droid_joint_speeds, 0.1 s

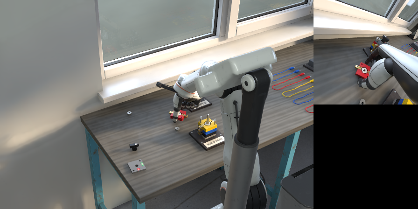R joints 13 23 107 -54 23 77, 698 -181 22, 15 11 -98, 63 -78 1, 45, tips 21 21 177, 21 112 178, 9 62 105, -14 57 94, -30 56 84. Torso joints 348. Base. Camera -514 642 1128, 70 -41 -59, -50 -86 0

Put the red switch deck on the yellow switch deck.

[0.00, 0.00, 0.00, 0.00, 0.00, 0.00, 0.73, 0.000, 0.000, 0.000, 0.000, 0.000, 0.000, 0.000, 0.000, 0.000, 0.000, 0.000, 0.000, 0.000, 0.000, 0.000, 0.000, 0.000, 0.000, 0.00]
